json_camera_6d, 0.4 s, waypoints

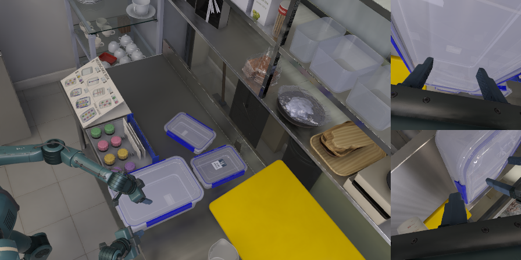R -217 408 1413, 35 -11 93, -35 -94 2, 0. L -216 271 1523, 36 37 86, -51 -69 51, 80. Base. Camera 1508, 11 -64 -76
{"right": {"position": [-0.217, 0.408, 1.413], "rotation": [-0.869, 0.330, 0.368, -0.348, -0.937, 0.018], "gripper": 0.000}, "left": {"position": [-0.216, 0.271, 1.523], "rotation": [-0.781, 0.621, 0.065, -0.507, -0.693, 0.513], "gripper": 0.080}, "base": [0.000, 0.000, 0.000]}

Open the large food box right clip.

{"right": {"position": [-0.217, 0.414, 1.437], "rotation": [-0.869, 0.330, 0.369, -0.348, -0.937, 0.019], "gripper": 0.000}, "left": {"position": [-0.217, 0.276, 1.528], "rotation": [-0.783, 0.618, 0.067, -0.504, -0.694, 0.514], "gripper": 0.080}, "base": [0.000, 0.000, 0.000]}
